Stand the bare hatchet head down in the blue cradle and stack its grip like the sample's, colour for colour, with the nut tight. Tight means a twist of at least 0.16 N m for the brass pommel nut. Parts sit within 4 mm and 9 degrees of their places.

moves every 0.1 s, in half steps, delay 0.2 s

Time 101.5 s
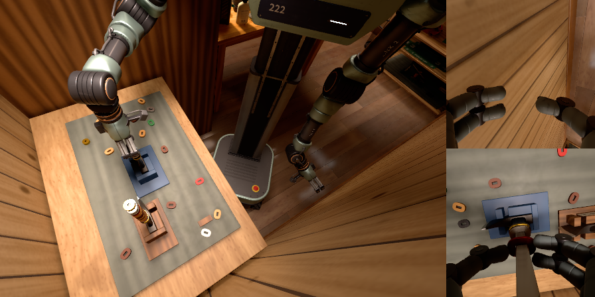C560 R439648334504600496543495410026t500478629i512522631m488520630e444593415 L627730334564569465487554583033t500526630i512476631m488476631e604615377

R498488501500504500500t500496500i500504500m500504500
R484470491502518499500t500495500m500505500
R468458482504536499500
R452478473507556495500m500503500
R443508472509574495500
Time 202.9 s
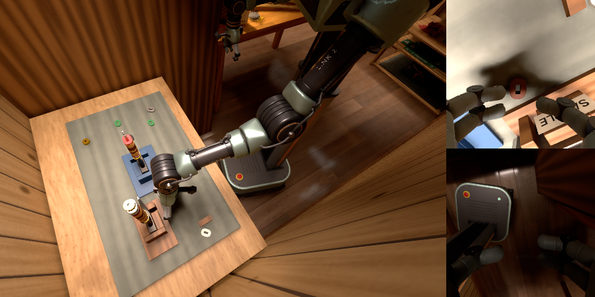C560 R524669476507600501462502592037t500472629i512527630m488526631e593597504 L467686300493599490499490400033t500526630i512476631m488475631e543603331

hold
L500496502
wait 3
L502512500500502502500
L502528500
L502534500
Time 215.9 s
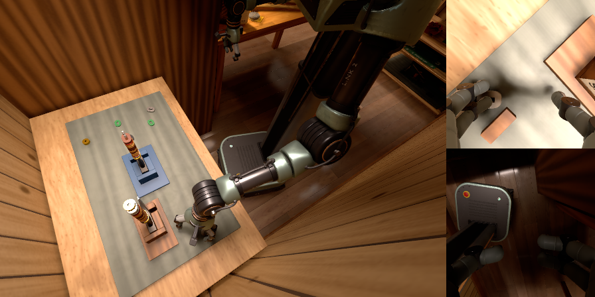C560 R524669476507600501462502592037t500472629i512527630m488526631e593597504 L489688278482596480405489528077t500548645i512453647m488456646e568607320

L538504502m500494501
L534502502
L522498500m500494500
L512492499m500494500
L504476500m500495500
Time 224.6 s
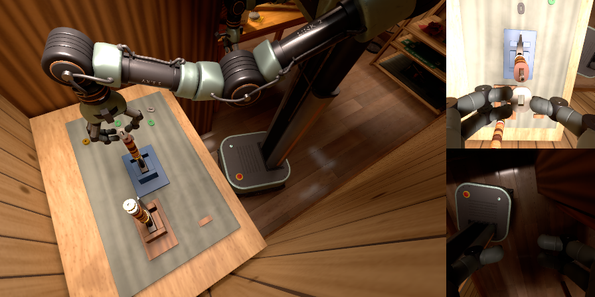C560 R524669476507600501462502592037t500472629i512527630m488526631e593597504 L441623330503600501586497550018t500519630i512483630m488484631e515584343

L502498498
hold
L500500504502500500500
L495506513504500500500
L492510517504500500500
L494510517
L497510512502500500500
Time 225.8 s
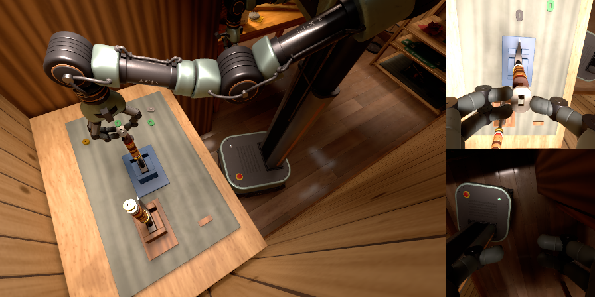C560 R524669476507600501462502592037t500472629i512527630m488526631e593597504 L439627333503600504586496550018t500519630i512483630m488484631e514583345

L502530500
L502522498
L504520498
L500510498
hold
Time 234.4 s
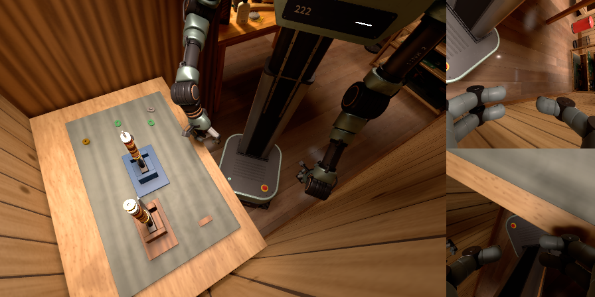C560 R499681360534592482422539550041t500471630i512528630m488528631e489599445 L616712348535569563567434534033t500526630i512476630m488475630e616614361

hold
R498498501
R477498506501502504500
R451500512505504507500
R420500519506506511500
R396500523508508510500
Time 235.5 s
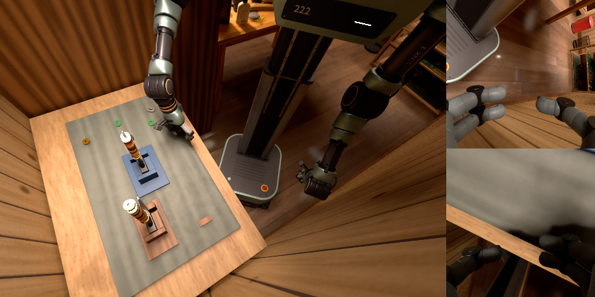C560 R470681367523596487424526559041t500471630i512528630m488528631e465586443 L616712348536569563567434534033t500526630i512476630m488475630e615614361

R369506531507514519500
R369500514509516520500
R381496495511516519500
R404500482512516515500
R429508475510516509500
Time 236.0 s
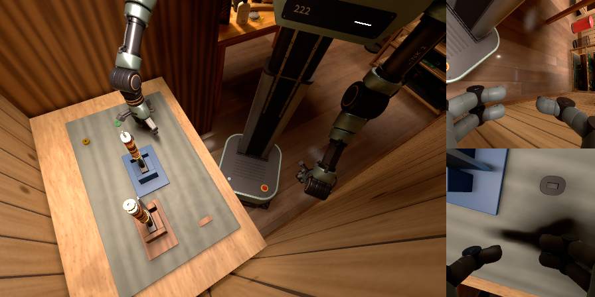C560 R435683374507599492429511569041t500471630i512528630m488528631e453576438 L616712348535569563567434534033t500526630i512476630m488475630e616614361

R463518480508512504500
R487526488505506502500
R500520496
hold
hold
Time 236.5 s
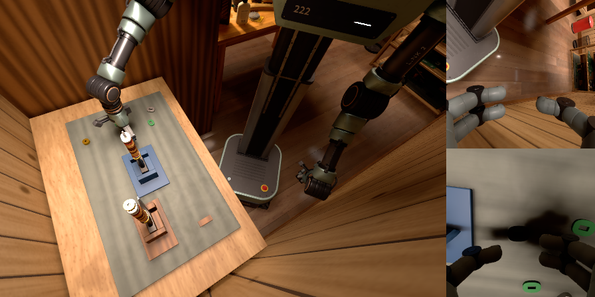C560 R418686370501600500437500577041t500471630i512528630m488528631e456587427 L616712348535569563567434534033t500526630i512476630m488475630e616614361

hold
hold
R502504499500510500500
R503510497500520500500
R503518497500524500500
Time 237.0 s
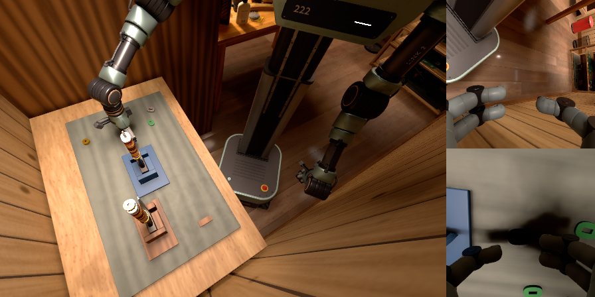C560 R418688370500600500437500577041t500471630i512528630m488528631e456588426 L616712348536569563567434534033t500526630i512476630m488475630e616614361

R501520497500520500500
R502522499500512500500
R502520499
R503518501
R501510502
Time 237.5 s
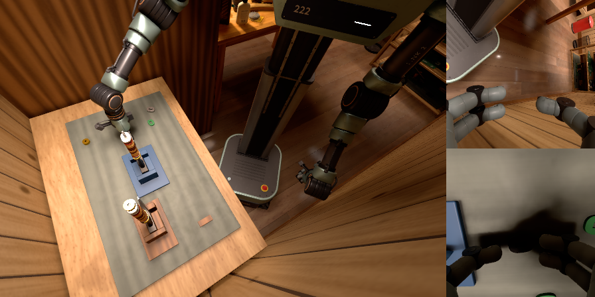C560 R418692369501600500450500586041t500471630i512528630m488528631e459592423 L616712348535569563567434534033t500526630i512476630m488475630e616614361

hold
R503500501
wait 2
Rt500510500i500492500m500492500
Rt500512500i500488500m500488500
Rt500508500i500492500m500492500
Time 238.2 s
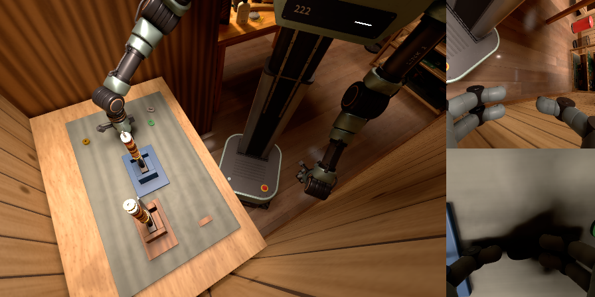C560 R418695369500600500450500586040t500471629i512528630m488528630e460594421 L616712348535569563567434534033t500526630i512476630m488475630e615614361

Rt500500499i500501500m500501500
R503500501t500501498i500501499m500500499
hold
Rt500502499i500498499m500498499
R503496501t500502500
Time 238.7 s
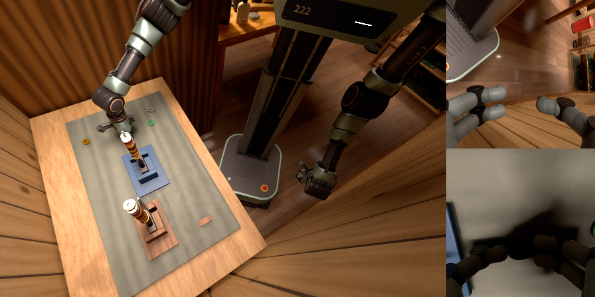C560 R418695369500600500450500586028t500478629i512522630m488522630e460594421 L616712348535569563567434534033t500526630i512476630m488475630e615614361

R503494501i500498500
R503492501t500503500
R499480503499502503500m500498499
R491460503t500503499i500497499m500497500
R482432504500506506500
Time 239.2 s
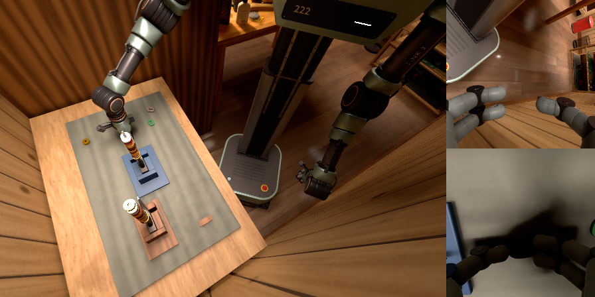C560 R418695369500600500450500586026t500479629i512522630m488522630e460593421 L616712348535569563567434534033t500526630i512476630m488475630e616614361

R476406505502510510500
R482388496502512512500m500497499
R492376477505516513500t500504499i500496499
R506374457509516512500t500504498
R515382443511514507500t500505497i500495498m500497498
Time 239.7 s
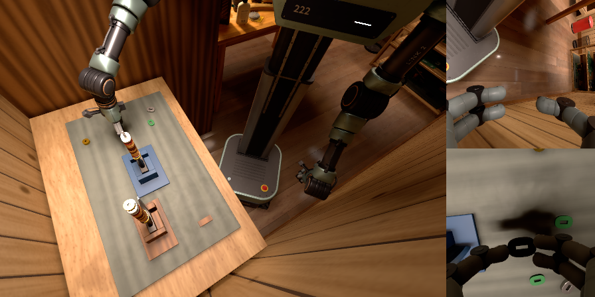C560 R413673368492600501457495590026t500478629i512522630m488521630e450578429 L616712348536569563567434534033t500526630i512476630m488475630e616614361

R521380435512510504500
R523384436513508501500m500496499
R530384438511506500500
R542386440506504500500
R558396444501498497500
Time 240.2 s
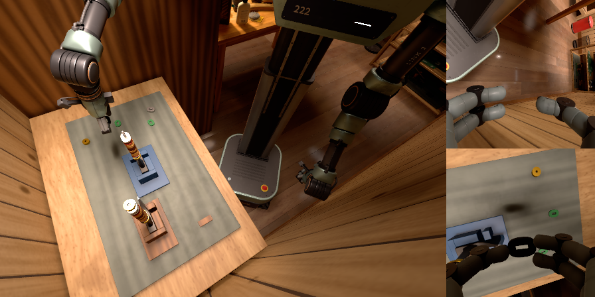C560 R417643353487598513467484593026t500479629i512522631m488521630e440565423 L616712348536569563567434534033t500526630i512476630m488475630e616614361

R576408446496492495500
R586434456490484491500
R588464468488480485500
R573494478488480485500
R546516485491484488500
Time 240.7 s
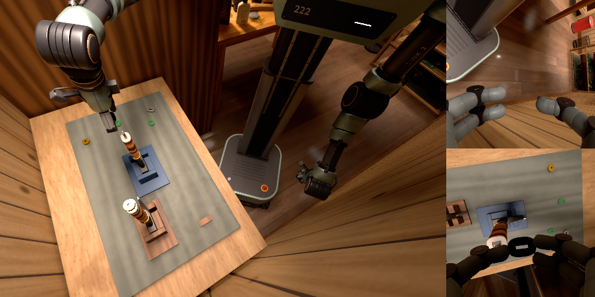C560 R435620339491599509460488591026t500479629i512522631m488521631e441571413 L616712348535569563567434534033t500526630i512476630m488475630e616614362

R522520490495490491500
R509510497
hold
R503498501
hold
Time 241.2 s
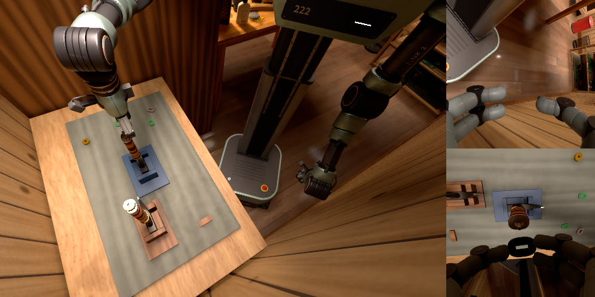C560 R443623336498600503450496587026t500479629i512522631m488521631e444576413 L616712348536569563567434534033t500526630i512476630m488475630e616614362

hold
R492502496504504500500
R486506490506510500500
R487510488506510500500
R490510491504506500500
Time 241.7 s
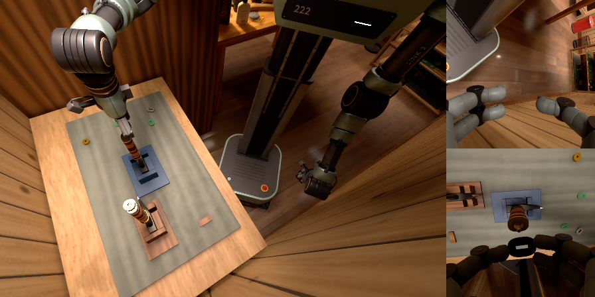C560 R442624335498600505452495588026t500479629i512522631m488521631e445578411 L616712348535569563567434534033t500526630i512476630m488475630e616614362

R494508496502504499500
R498504501
R501504502
R503508503
R503512501
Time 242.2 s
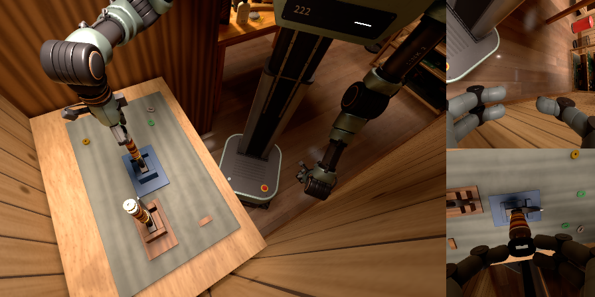C560 R440626333500600508456493590026t500479629i512522631m488521631e449584406 L616712348535569563567434534033t500526630i512476630m488475630e616614362

R503514501
R503518501
R503522503
R503518503
R503510501
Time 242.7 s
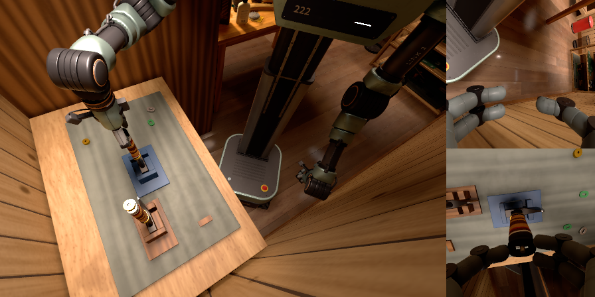C560 R440630333499600508456493590026t500479629i512522631m488521631e450586406 L616712348535569563567434534033t500526630i512476630m488475630e616614362

hold
R503500501
hold
hold
hold
hold
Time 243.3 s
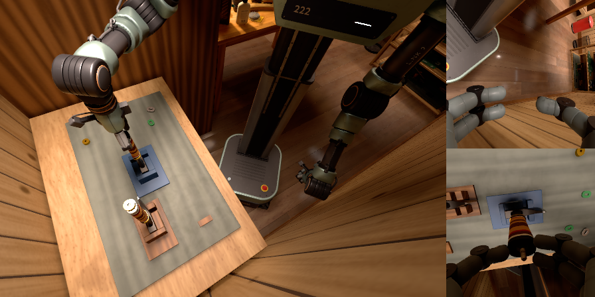C560 R440633333499600508456493590026t500479629i512522631m488521631e452588407 L616712348535569563567434534033t500526630i512476630m488475630e616614362

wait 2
R503496503
hold
Rt500505499i500494498m500496498
hold
Rt500504499i500496498m500497498
Rt500501499i500499500m500499500
R503496501t500499499i500501500m500501500
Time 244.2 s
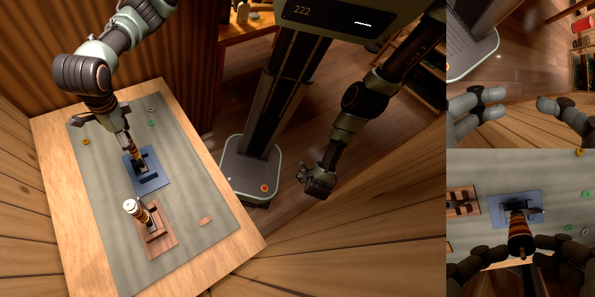C560 R440633333499600508456493590026t500478630i512522631m488520630e451587407 L616712348535569563567434534033t500526630i512476630m488475630e616614362

R503492501t500498499i500503500m500503500
R503486503t500496499i500504500m500504500
R509464514501498497500t500495500m500505500
R517450528502498495500
R528480554505502492500i500501500
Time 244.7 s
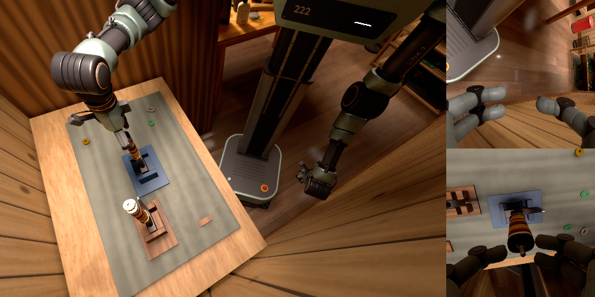C560 R440631334500600508456493590031t500476629i512525631m488523631e451587407 L616712348535569563567434534033t500526630i512476630m488475630e616614362

R534524575509506490500
R528560588512512491500
R513574587509514497500
R496582582509516501500
R484586583508518504500
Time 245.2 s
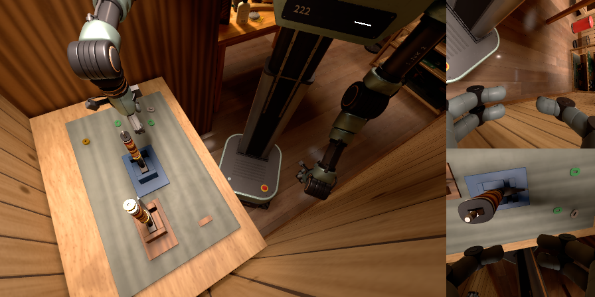C560 R446635350506599514460489591036t500473630i512526631m488526631e442571419 L616712348535569563567434534033t500526630i512476630m488475630e616614362

R475588584507520502500
R470588588506518500500
R469588590503518497500
R472586593500520496500
R478582596497522497500
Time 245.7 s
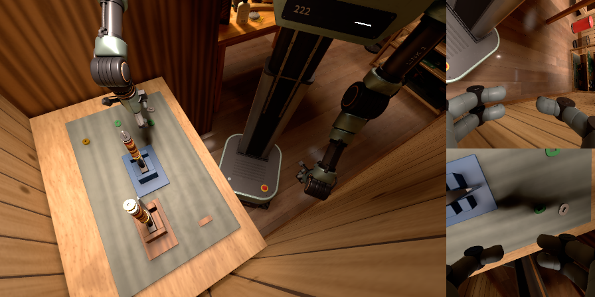C560 R440658372508598520475483595036t500473630i512526631m488526631e441560428 L616712348535569563567434534033t500526630i512476630m488475630e616614361

R482576596491522499500
R485564593485520506500
R488554590482520509500
R491542574480518509500
R490534561482516509500
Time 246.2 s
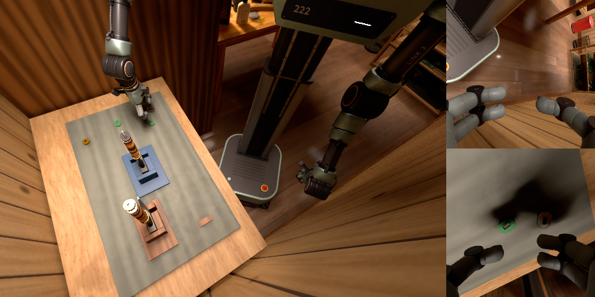C560 R435678396512599510494490599036t500473630i512526631m488526631e443558436 L616712348535569563567434534033t500526630i512476630m488475630e616614361

R496530540488510507500
R501526521493506505500
R504514505
hold
R502498499
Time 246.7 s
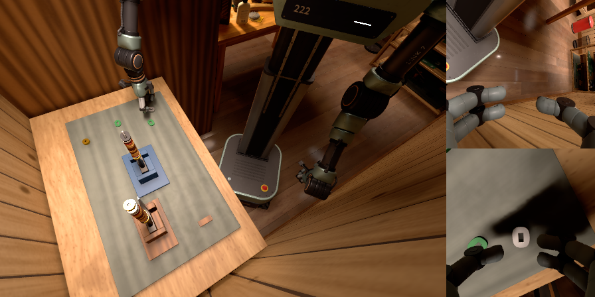C560 R433687407507600498504502600036t500473630i512526631m488526631e448559444 L616712348535569563567434534033t500526630i512476630m488475630e616614361

hold
hold
R503498501
R503506501
R503518501
R502528499
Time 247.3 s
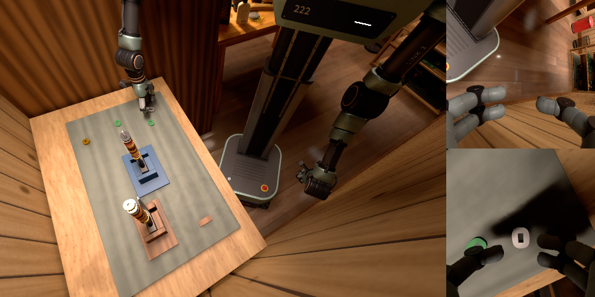C560 R433687407507600498504502600036t500473630i512526631m488526631e449560444 L616712348536569563567434534033t500526630i512476630m488475630e616614361

R502530499
R503526501
R503518501
R503508501
R502502499
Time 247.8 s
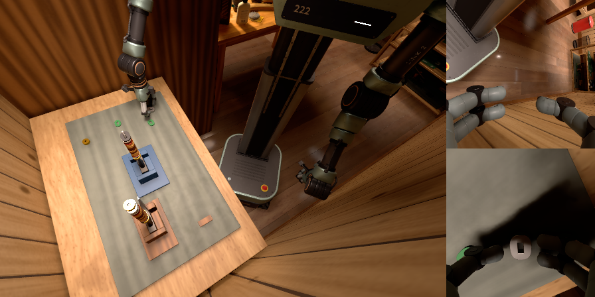C560 R433694407507600498504502600036t500473630i512526631m488526631e455571447 L616712348535569563567434534033t500526630i512476630m488475630e616614361

hold
hold
Rt500506500i500496501m500496500
Rt500512500i500488500m500488500
Rt500509500i500491500m500491500
Rt500503498i500497499m500498499
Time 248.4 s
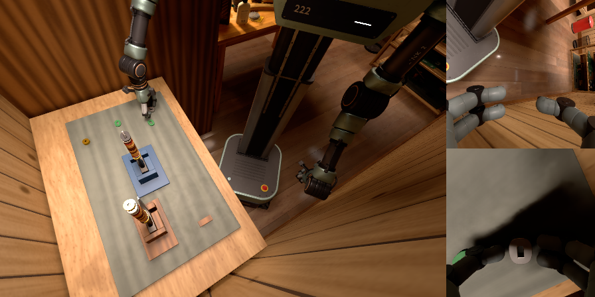C560 R433695407507600498504501600032t500475630i512525630m488524631e457573447 L616712348535569563567434534033t500526630i512476630m488475630e615614361

Rt500506495i500496497m500496496
Rt500513491i500491494m500490493
Rt500514491i500490494m500488493
R503494501t500516492i500486494m500485494
R501488502
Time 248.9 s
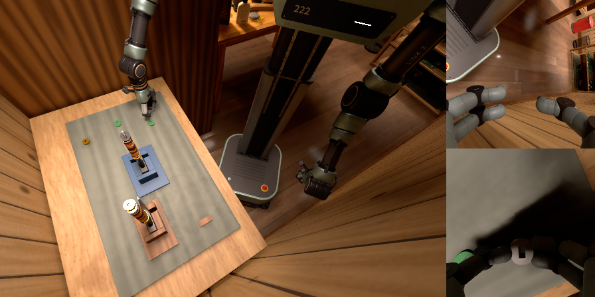C560 R433695407507600498504502600020t500482628i512519629m488519629e457573447 L616712348535569563567434534033t500526630i512476630m488475630e615614361

R492474503t500516491m500485493
R485458499501494502500
R482440481508478497500i500485492
R483430459514462491500
R483430442516448486500
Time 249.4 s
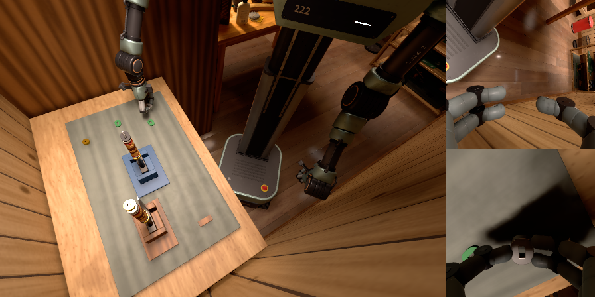C560 R431689407506600499501501600020t500482629i512519630m488519630e452567446 L616712348535569563567434534033t500526630i512476630m488475630e616614361

R485430429515436484500
R491430424513432483500
R499426422509430484500
R508424418504430488500
R513420414502432493500
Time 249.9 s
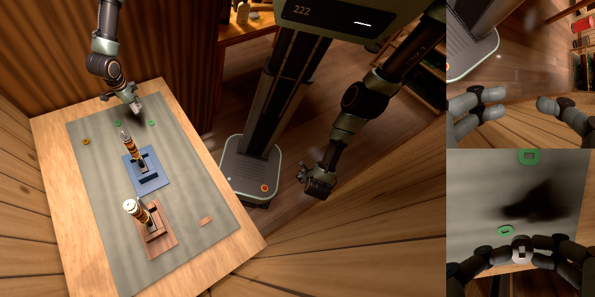C560 R427671390515597517451492587020t500482629i512519630m488519630e442558433 L616712348536569563567434534033t500526630i512476630m488475630e616614361

R516416411497432499500
R517414413494434500500
R517414419493436498500
R516410422492434496500
R515412426489432493500
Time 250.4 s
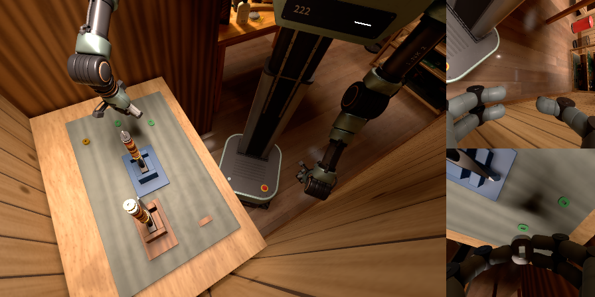C560 R430651368505597523410495542020t500482629i512519630m488519630e440560426 L616712348536569563567434534033t500526630i512476630m488475630e616614361

R517414430488430491500
R518420434486430492500
R518428438487432494500
R516444445488440496500
R517460453488450496500
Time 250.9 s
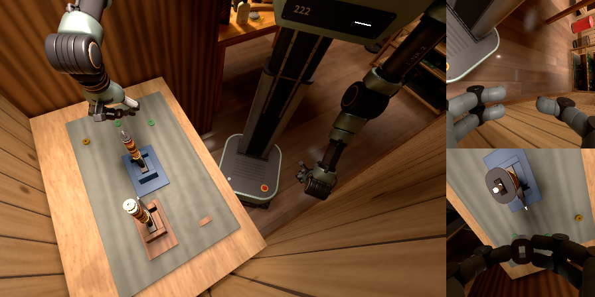C560 R433629348499599514402502482020t500482629i512519630m488519630e438561420 L616712348536569563567434534033t500526630i512476630m488475630e616614362

R515482465493466498500
R513498476496480500500
R510504488
R506500498500498500500
hold
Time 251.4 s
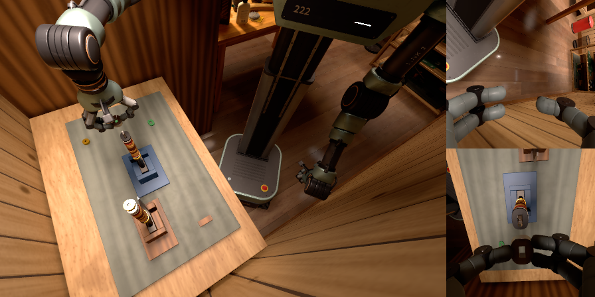C560 R437623338498600506413501450020t500482629i512519630m488519630e442572414 L616712348536569563567434534033t500526630i512476630m488475630e616614362

hold
R508504493497498499500
R513508484497496499500
R515510482497496499500
R512510487498496501500
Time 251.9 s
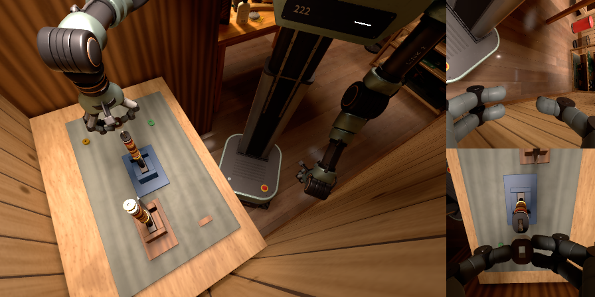C560 R438624337499600506414502449020t500482629i512519630m488519630e443574412 L616712348535569563567434534033t500526630i512476630m488475630e616614362

R508512493
R506512498
R503512501
R503514501
R503518501
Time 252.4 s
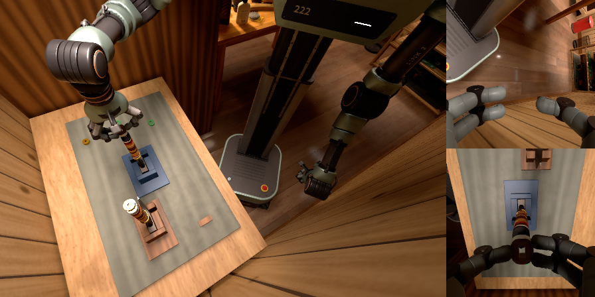C560 R439628334498600505415501447020t500482629i512519630m488519630e447582409 L616712348535569563567434534033t500526630i512476630m488475630e616614362

R503518501
R503514501
R501508502
hold
hold
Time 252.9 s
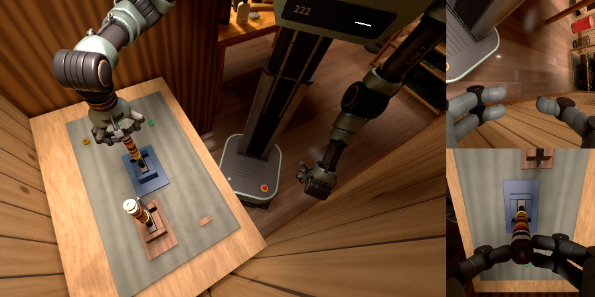C560 R439632334498600505415501447020t500482629i512519630m488519630e450585409 L616712348535569563567434534033t500526630i512476630m488475630e616614362

hold
Rt500508496i500492496m500492496
R503496501t500500499i500499500m500499500
R503492501t500498500i500501500m500501500
R501486502499498498500t500497500i500503500m500503500
R493462505499486498500t500497500i500505500m500504500
R483442506500472496500t500495500m500504500
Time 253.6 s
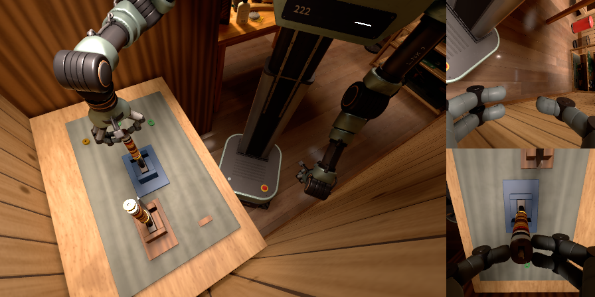C560 R439632334498600505415501447022t500480629i512520630m488520631e450585409 L616712348535569563567434534033t500526630i512476630m488475630e616614362

R469452509500452494500m500503500
R455476510500436494500t500497501m500502500
R447500513498428494500t500498501i500501500
R443508514498428494500
R442512517498428494500
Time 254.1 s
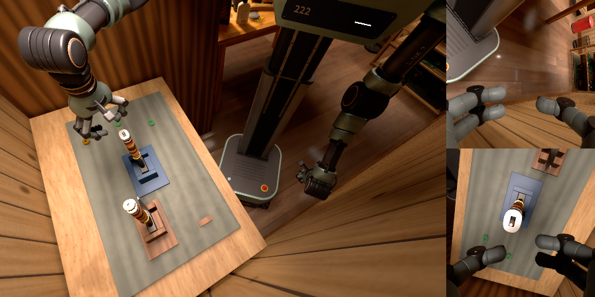C560 R431623335501600505442504419032t500475629i512524630m488524631e443574411 L616712348535569563567434534033t500526630i512476630m488475630e616614362

R440514518499430496500
R441514520499430496500
R441514520499430496500
R443514519497430497500
R445514518495432498500
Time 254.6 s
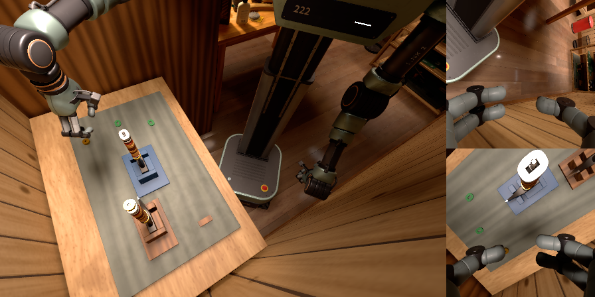C560 R415627340503600505502504400033t500474630i512525631m488525631e440569412 L616712348535569563567434534033t500526630i512476630m488475630e616614362

R449512519495436498500
R457510516495444498500
R467508514497456499500
R474506512498466501500
R486502507498480501500
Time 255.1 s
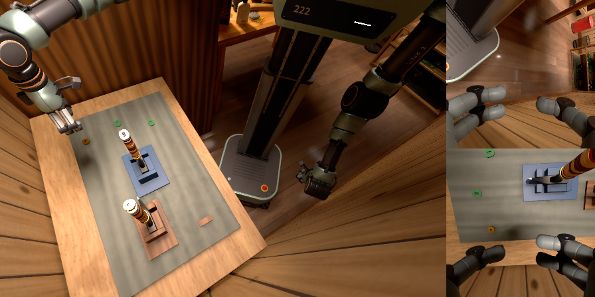C560 R401631344505600502554500416033t500474630i512525631m488525631e440569411 L616712348535569563567434534033t500526630i512476630m488475630e616614362

hold
hold
hold
hold
R503504503e501510497 L503506501e499506498
R503516503e501522497 L503518501e499518498
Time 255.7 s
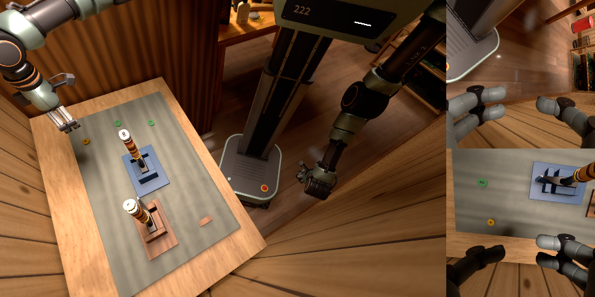C560 R398632344504600502563499423033t500474630i512525631m488525631e440569410 L616712348535569563567434534033t500526630i512476630m488475630e616614362

R503530501e501534497 L503530501e500532500
R503540501e501544497 L500540500e499540496
R503548501e503552497 L500552500e497542486
R503550501e503552497 L500554500e496542484
R503544501e501548497 L502548499e500542494
